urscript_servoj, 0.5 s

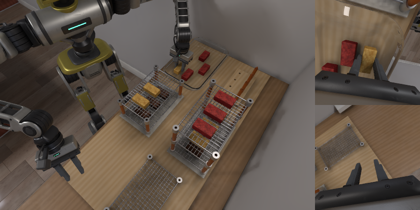R joints 111 49 -117 98 -104 59 59, 567 -255 187, 50 -4 -87, -8 -100 0, 36. L joints 77 92 -98 122 -101 72 -40, 302 392 52, 0 -1 -100, -95 -31 0, 31. Torso joints 396. Base. Camera 840 -101 828, -44 28 -85, 56 83 -1
servoj([1.9402, 0.8468, -2.0486, 1.7153, -1.8115, 1.0355, 1.0371]) # right
rq_move(172) # right
servoj([1.3408, 1.6020, -1.7113, 2.1269, -1.7634, 1.2505, -0.6988]) # left
rq_move(182) # left
set_torso([0.396])
set_base([0.000, 0.000, 0.0000])

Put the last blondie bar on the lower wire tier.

servoj([1.4448, 1.6480, -1.5422, 2.1913, -1.6201, 1.4792, -0.4267]) # left
rq_move(184) # left
set_base([0.000, 0.000, 0.0001])
